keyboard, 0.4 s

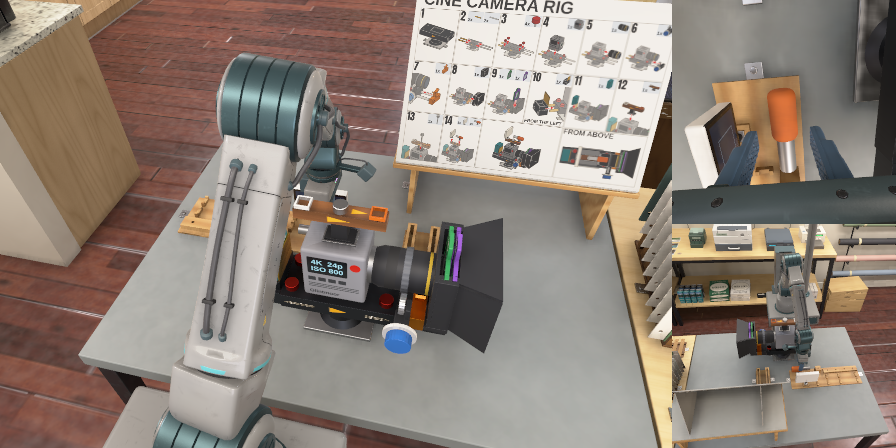R -36 700 716, 0 100 0, -24 0 -97, 50. Base. Camera 795, -2 71 71, 100 2 0

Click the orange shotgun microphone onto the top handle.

> f5
